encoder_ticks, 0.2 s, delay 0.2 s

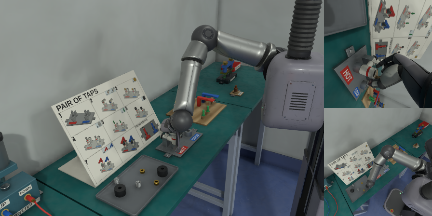R joints 114 -7 41 101 -92 -88 103, 428 -57 72, -23 -64 -73, 94 -34 0, 24, tips 13 13 105, 13 64 105, 6 37 62, -8 34 55. Torso joints 767. Base. Camera 228 861 639, 23 -87 -43, -97 -25 -3
3346,1970,2514,3200,1002,1051,3220,24,13,13,105,13,64,105,6,37,62,-8,34,55,767,0,0,2048

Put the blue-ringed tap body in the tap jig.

3371,1974,2527,3205,1018,1043,3204,25,13,13,105,13,65,105,6,36,61,-8,34,55,767,0,0,2048
